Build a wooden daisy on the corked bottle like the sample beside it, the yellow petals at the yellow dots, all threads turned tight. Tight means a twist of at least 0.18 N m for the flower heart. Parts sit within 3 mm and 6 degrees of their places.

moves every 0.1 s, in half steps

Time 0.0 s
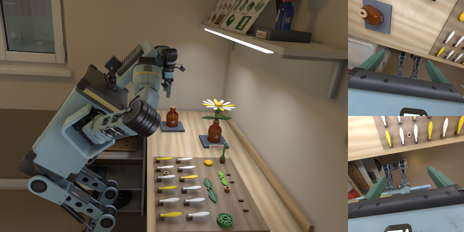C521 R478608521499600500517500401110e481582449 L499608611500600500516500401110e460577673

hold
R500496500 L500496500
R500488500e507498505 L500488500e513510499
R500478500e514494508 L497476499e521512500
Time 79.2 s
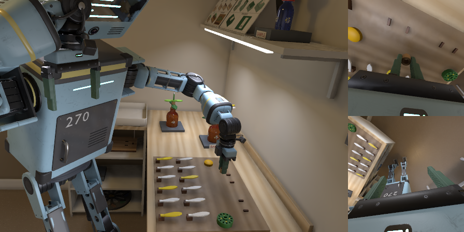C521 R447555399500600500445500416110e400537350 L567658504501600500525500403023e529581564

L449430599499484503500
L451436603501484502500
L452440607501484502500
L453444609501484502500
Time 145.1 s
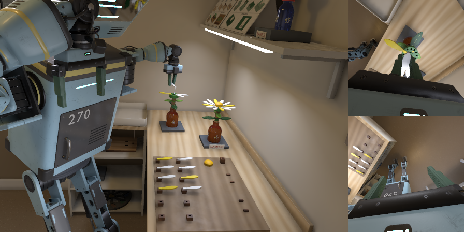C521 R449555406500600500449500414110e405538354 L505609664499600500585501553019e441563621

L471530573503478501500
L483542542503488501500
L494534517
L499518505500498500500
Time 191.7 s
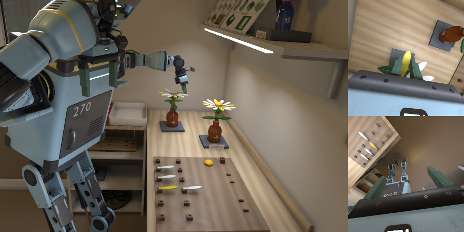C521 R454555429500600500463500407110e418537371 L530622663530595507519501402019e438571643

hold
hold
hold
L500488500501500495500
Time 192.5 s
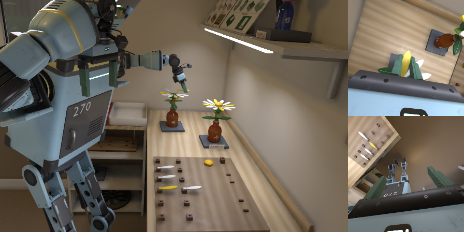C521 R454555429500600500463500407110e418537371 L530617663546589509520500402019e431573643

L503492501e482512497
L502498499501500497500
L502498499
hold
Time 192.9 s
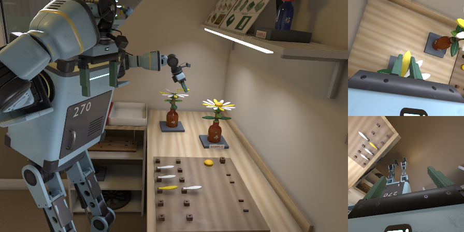C521 R454555429500600500463500407110e418537371 L531617663548587509520500402019e428574643

hold
hold
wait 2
L498506501502500499500
L498512501502498499500
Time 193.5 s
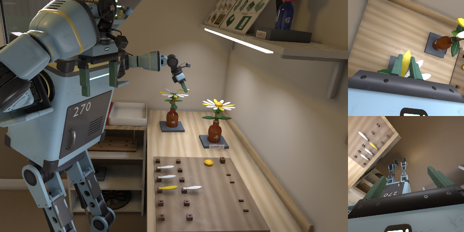C521 R454555429500600500463500407110e418537371 L531617663548587510520500402019e428574642

L499516503502498499500
L504516502
L502516503
L500518500
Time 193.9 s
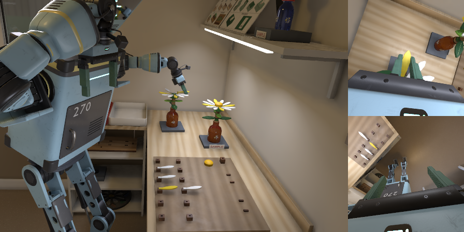C521 R454555429500600500463500407110e418537371 L531621664549587511521501402019e428575642

L499516498
L499512498
hold
L498504501
hold
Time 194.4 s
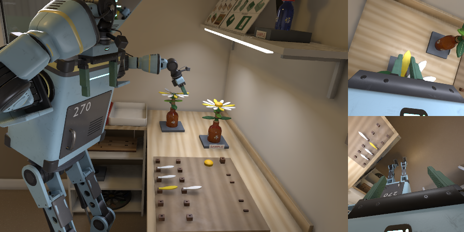C521 R454555429500600500463500407110e418537371 L531623663549587511521501402019e428575642

hold
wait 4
L498492501499500498500
L500480500
L502472499500502493500
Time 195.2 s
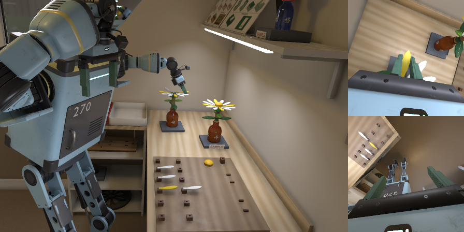C521 R454555429500600500463500407110e418538371 L531620663550586510521500402019e427575642

L502470499503502489500
L502480499502502492500
L503488498500502496500
hold
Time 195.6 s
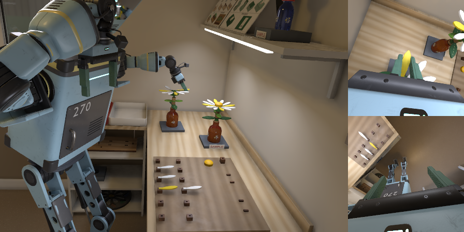C521 R454555429500600500463500407110e418537371 L531617663555583510519500402019e425575642

hold
hold
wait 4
L498502501499500503500
L498504501500498507500
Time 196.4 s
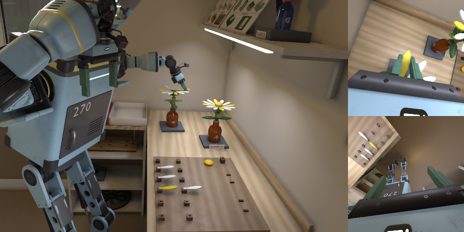C521 R454555429500600500463500407110e418537371 L531617663554584510519500402019e425575642

L500506500501498509500e515500503
L502506499501498509500
L501508502499498505500
L498510501
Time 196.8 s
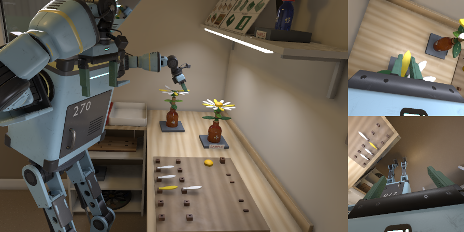C521 R454555429500600500463500407110e418537371 L531619664549586511521501402019e428575643

L500506500
L500506500
L500504500
hold
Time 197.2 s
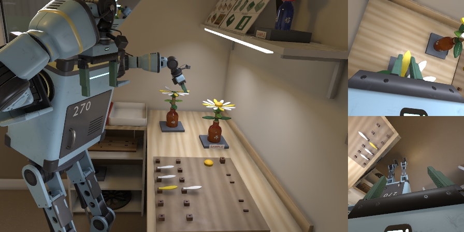C521 R454555429500600500463500407110e418537371 L531620664549586511521500402019e428575642

hold
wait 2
L500504500
L500508500
L500510500
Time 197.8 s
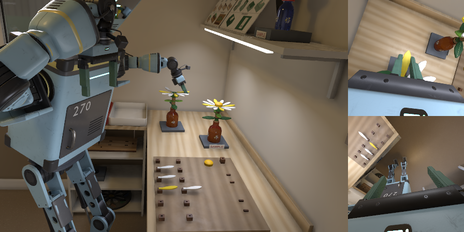C521 R454555429500600500463500407110e418537371 L531621664549586511521500402019e428575642

L500510500
L500510500
L500508500
L500504500
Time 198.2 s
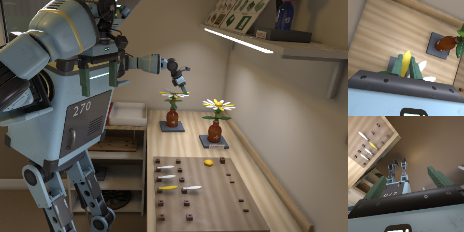C521 R454555429500600500463500407110e418537371 L531623664549586511521500402019e428575642

hold
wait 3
L499500498501500497500
L499498498501500495500
L498500501500500493500
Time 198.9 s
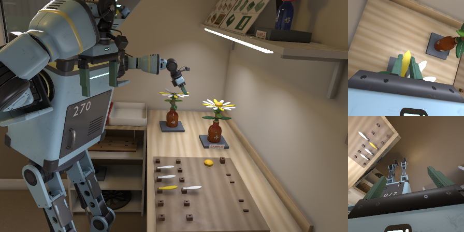C521 R454555429500600500463500407110e418537371 L531623663551585511521501402019e427576642

L498502501501500495500
L500504500
L502506499
hold
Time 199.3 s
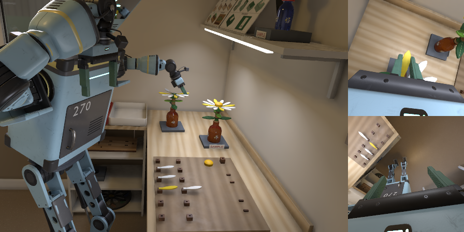C521 R454555429500600500463500407110e418537371 L531623664553584512521501402019e426576642

L500502500
hold
hold
L500502500499500498500
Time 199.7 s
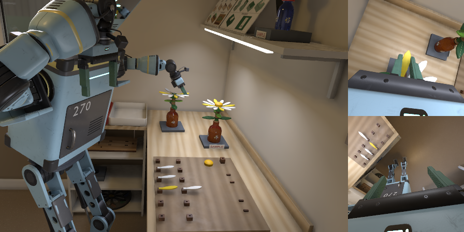C521 R454555429500600500463500407110e418537371 L531623664553584512521501402019e426576642

hold
hold
L500502500500500500510
L500502500500500500507
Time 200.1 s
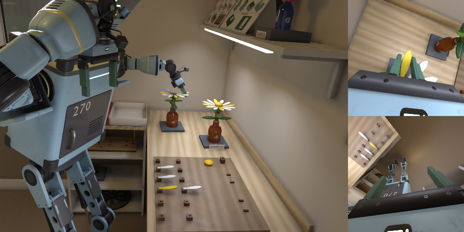C521 R454555429500600500463500407110e418537371 L531624664553584511521500402030e426576642

L500500500
hold
L500496500
L500480500
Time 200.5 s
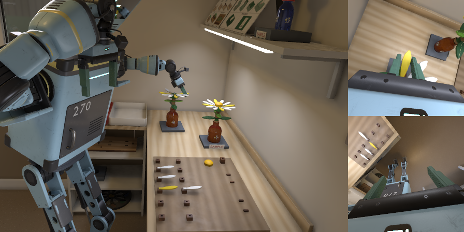C521 R454555429500600500463500407110e418537371 L531623664553584511521500402026e426576642

L500460493
L500450468500500504500e503494501
L499452438500502507500
L498472406499502510500
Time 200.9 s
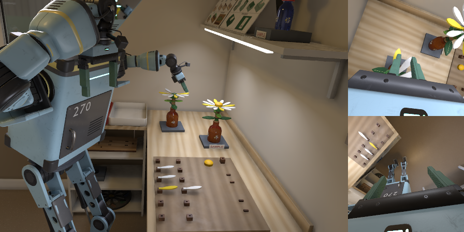C521 R454555429500600500463500407110e418538371 L531613654551586511520501402026e426575642

L497494381498502513508
L494512371499502514500e525490504
L490520369497502515500e533494504
L490524372496502514500e541492504
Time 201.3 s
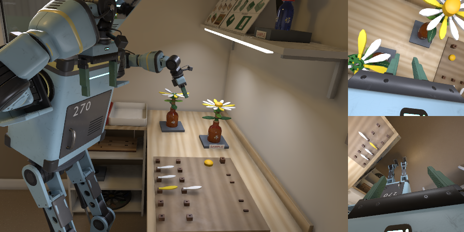C521 R454555429500600500463500407110e418537371 L529616627541591509519502402034e430572643

L488530373497504515500e550492503
L486534374497504515500
L484538375497502515500
L484540377496502514500
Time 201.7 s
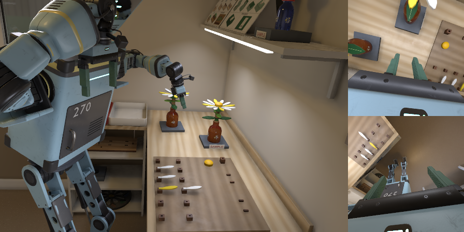C521 R454555429500600500463500407110e418538371 L525624599532595507516502401034e444569643

L482546378496502514500
L480548379496502514500
L480550379496504514500
L480552382496504514500
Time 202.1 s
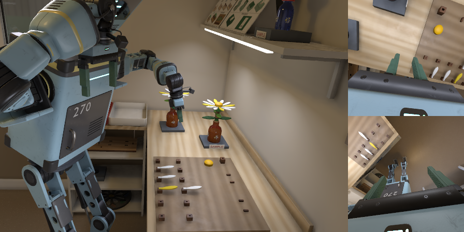C521 R454555429500600500463500407110e418538371 L521634573522597505514502401034e466567637

L478556383497502515500e621500441
L477558386496502514500
L480558387496502514500
L474566388497504515500
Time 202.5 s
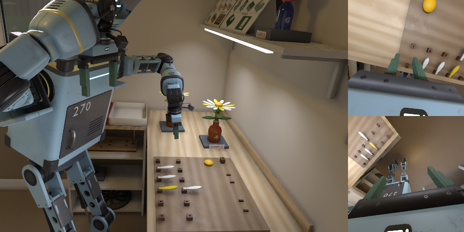C521 R454555429500600500463500407110e418537371 L515647549511599503512502401034e491568622

L476562389496504514500e590526401
L476562391495502512500e576532400
L477560402495502512500e558536406
L481560428496502509500
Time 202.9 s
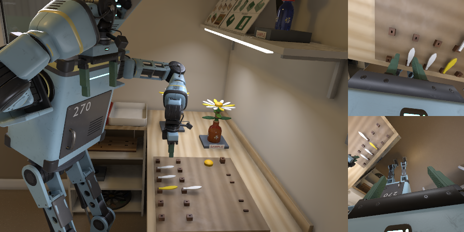C521 R454555429500600500463500407110e418537371 L510661526501600501510501400034e508575600

L490554455
L496536481498500501500
L500518496
L500508500
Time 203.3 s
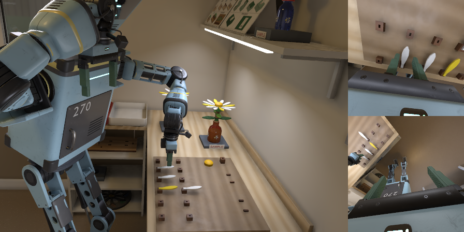C521 R454555429500600500463500407110e418537371 L509668522500600500510500400034e510581593

hold
hold
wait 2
L501510502
L502522503
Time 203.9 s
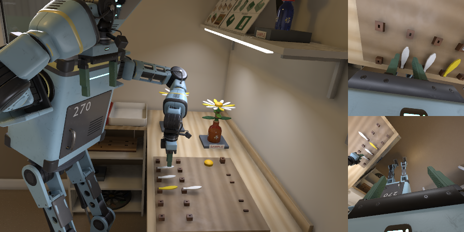C521 R454555429500600500463500407110e418537371 L509668523501600500510500400034e510581593

L500532504
L501536502
L500530500
L500516500
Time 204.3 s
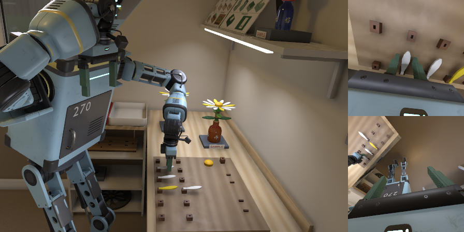C521 R454555429500600500463500407110e418537371 L509675523500600500510500400034e510585592

L500506500
hold
hold
L500500500498500501475
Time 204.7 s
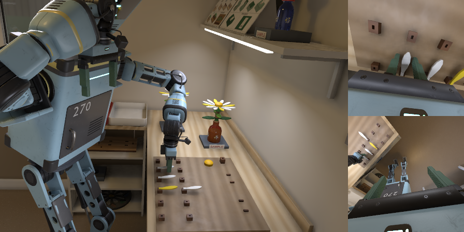C521 R454555429500600500463500407110e418537371 L509676523501600500510500400034e509585592

hold
hold
hold
hold
hold
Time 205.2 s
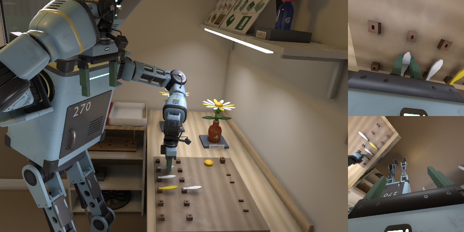C521 R454555429500600500463500407110e418537371 L509676523500600499510499400019e509585592

L500482500e504486500
L500462500e503474505
L501436506
L506416518501498502500
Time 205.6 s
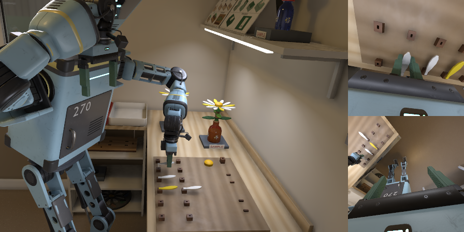C521 R454555429500600500463500407110e418537371 L509668524500600499510499400019e509580594

L511416551501494502500
L520420586502490499500
L525428606500488500500
L526432612501488502500
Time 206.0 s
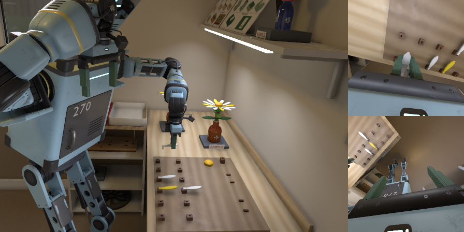C521 R454555429500600500463500407110e418537371 L513651539500600499516499401019e500571612

L525436613501486502500
L522438612502486499500
L523440614502488499500
L524440616501488502500
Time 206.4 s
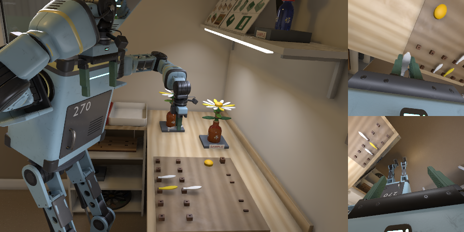C521 R454555429500600500463500407110e418537371 L518639561501600500525500403019e480567630

L523442619501486502500
L521446620502486499500
L521446620502486499500e431508529
L520448621500486500500e439512522
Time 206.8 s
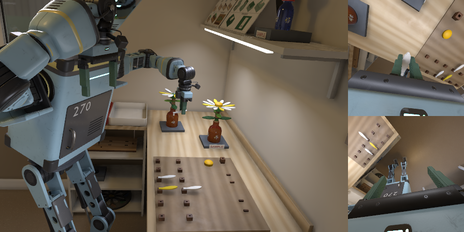C521 R454555429500600500463500407110e418538371 L524625590501600500535500406019e463567638

L518452622501486502500e451512515
L516452623502486499500e464508510
L513460625503486501500
L512460627502484499500
